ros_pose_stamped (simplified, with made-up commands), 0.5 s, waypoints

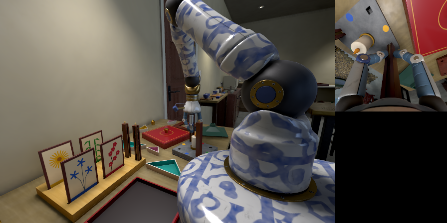R 353 -350 98, 1 0 -100, 30 -95 1, 17, tips 0 -16 147, 13 7 146, -15 10 147. Base. Camera 93 342 364, 49 -84 -23, -87 -49 -3
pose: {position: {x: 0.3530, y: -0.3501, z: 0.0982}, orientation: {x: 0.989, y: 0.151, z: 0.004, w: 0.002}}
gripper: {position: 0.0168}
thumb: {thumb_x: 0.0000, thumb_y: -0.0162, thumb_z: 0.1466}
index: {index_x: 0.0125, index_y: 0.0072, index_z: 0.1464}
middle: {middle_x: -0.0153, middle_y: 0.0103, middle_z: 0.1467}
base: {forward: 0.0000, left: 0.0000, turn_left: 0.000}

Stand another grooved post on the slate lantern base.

pose: {position: {x: 0.3530, y: -0.3501, z: 0.0982}, orientation: {x: 0.989, y: 0.151, z: -0.002, w: -0.002}}
gripper: {position: 0.0247}
thumb: {thumb_x: 0.0000, thumb_y: -0.0212, thumb_z: 0.1470}
index: {index_x: 0.0155, index_y: 0.0088, index_z: 0.1469}
middle: {middle_x: -0.0191, middle_y: 0.0121, middle_z: 0.1471}
